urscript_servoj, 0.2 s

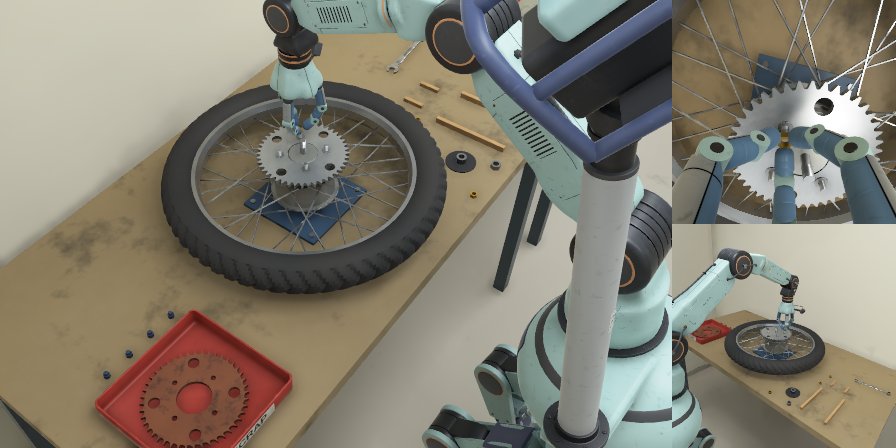R joints -3 34 68 -1 67 -166, 587 25 163, 0 -1 -100, -98 20 0, 9, tips 0 -12 147, 11 7 146, -11 7 146. Torso joints 194. Base. Camera -168 777 1083, 44 -49 -75, -76 -66 -1
servoj([-0.0442, 0.6018, 1.1908, -0.0152, 1.1626, -2.8928])
rq_move(238)
set_thumb([0.000, -0.012, 0.147])
set_index([0.011, 0.007, 0.146])
set_middle([-0.011, 0.007, 0.146])
set_torso([0.194])
set_base([0.000, 0.000, 0.0000])

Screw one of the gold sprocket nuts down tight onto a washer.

servoj([-0.0433, 0.6045, 1.2014, -0.0153, 1.1486, -2.8932])
rq_move(255)
set_thumb([0.000, -0.010, 0.146])
set_index([0.009, 0.005, 0.145])
set_middle([-0.007, 0.004, 0.144])
set_base([0.000, 0.000, 0.0002])
